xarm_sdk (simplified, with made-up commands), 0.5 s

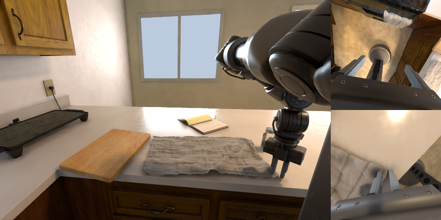R -119 -568 21, 0 0 -100, -72 70 0, 18. L 455 -45 405, 0 0 -100, 0 -100 0, 110. Camera 249 -50 432, 9 -95 -31, -100 -8 -2
right.set_servo_cartesian([-118.7, -568.2, 21.0, -179.9, 0.0, -134.1])
right.set_gripper_position(143)
left.set_servo_cartesian([455.1, -45.0, 404.6, -179.9, 0.0, 0.0])
left.set_gripper_position(850)

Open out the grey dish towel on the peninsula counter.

right.set_servo_cartesian([-69.2, -560.4, 60.5, -180.0, -0.1, -117.2])
right.set_gripper_position(234)
left.set_servo_cartesian([454.9, -44.7, 404.6, -180.0, 0.0, 0.0])
